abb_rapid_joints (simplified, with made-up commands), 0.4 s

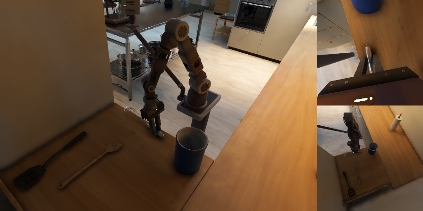R joints 23 27 7 129 22 29 58, 370 -64 20, 1 24 -97, 100 -7 0, 23. Camera 931 341 730, -64 -46 -62, -61 79 5
MoveAbsJ [23.2,26.9,7.1,129.4,22.0,29.0,57.6], v10, fine, tool0;
g_MoveTo 23.0;

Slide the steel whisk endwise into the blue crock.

MoveAbsJ [22.7,24.9,6.5,128.9,21.4,31.4,58.6], v20, fine, tool0;
g_MoveTo 0.0;
